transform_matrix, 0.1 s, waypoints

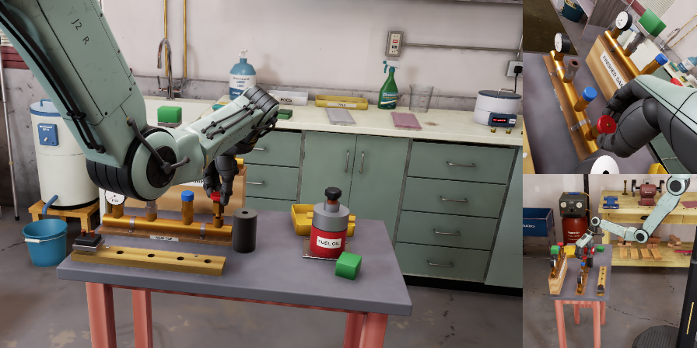R 666 55 121, 0 1 -100, 60 80 1, 32, tips 20 29 149, 31 80 150, 7 80 150, -13 52 67. Base. Camera -210 -403 530, 87 35 -34, 39 -92 5
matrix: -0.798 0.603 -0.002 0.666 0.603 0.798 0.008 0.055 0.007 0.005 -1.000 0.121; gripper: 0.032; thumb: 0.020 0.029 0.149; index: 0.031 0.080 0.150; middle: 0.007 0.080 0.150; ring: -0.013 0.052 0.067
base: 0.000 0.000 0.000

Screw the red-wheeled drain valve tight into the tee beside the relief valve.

matrix: -0.735 0.678 -0.001 0.666 0.678 0.735 0.004 0.056 0.004 0.002 -1.000 0.116; gripper: 0.018; thumb: 0.025 0.069 0.134; index: 0.028 0.059 0.143; middle: 0.007 0.063 0.144
base: 0.000 0.000 -0.001
